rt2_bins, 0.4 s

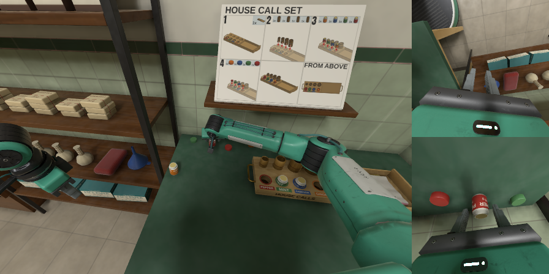R 763 -135 864, 55 -7 -83, 14 99 1, 57. L 438 340 999, 13 -1 -99, 59 81 7, 24. Base. Head -8 40. Camera 139 -11 1416, 76 -11 -65, -14 -99 0

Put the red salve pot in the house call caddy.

0 128 128 128 128 129 128 136 128 128 128 128 128 128 200 128 128 128 128 128
